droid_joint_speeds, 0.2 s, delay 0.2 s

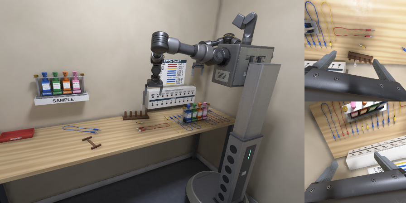R joints 113 2 -119 79 -67 27 167, 576 -60 1210, 0 0 -100, 0 100 0, 110. L joints -19 103 -5 120 -54 -6 112, 367 536 1103, 19 -1 -98, 15 99 1, 110. Torso joints 936. Base. Camera -768 1088 1477, 85 -41 -33, -42 -91 5

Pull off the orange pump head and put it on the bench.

[0.00, 0.00, 0.00, 0.01, 0.01, 0.00, 0.01, 0.00, 0.88, -0.66, -0.83, 0.07, -0.08, -0.26, -0.79, 0.00, 0.001, 0.000, 0.000, 0.00]
